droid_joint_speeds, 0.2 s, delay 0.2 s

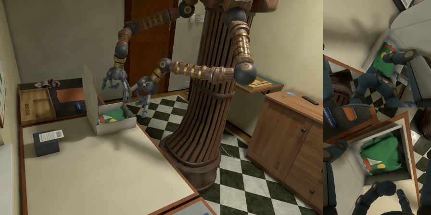R joints 27 69 -98 88 59 -78 -49, 735 -40 960, 17 -1 -98, -42 91 -8, 178, tips 0 -101 179, 146 0 157, 0 97 179, 26 0 113. L joints 63 63 -109 117 35 -60 -120, 681 171 987, 52 -23 -82, 84 -4 54, 29, tips 0 32 177, 146 0 157, 0 -17 179, 26 0 113. Torso joints 503. Base. Camera 1173 1208 1568, -49 -74 -47, -86 51 9

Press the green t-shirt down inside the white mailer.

[-0.21, -0.12, 0.20, -0.40, 0.12, -0.06, 0.37, 0.08, 0.000, 0.000, 0.000, 0.000, 0.000, 0.000, 0.000, 0.000, 0.000, 0.000, 0.000, 0.000, 0.08, 0.09, 0.01, -0.08, 0.26, 0.24, -0.21, 0.85, 0.000, 0.000, 0.000, 0.000, 0.000, 0.000, 0.000, 0.000, 0.000, 0.000, 0.000, 0.000, 0.000, 0.000, 0.000, 0.00]
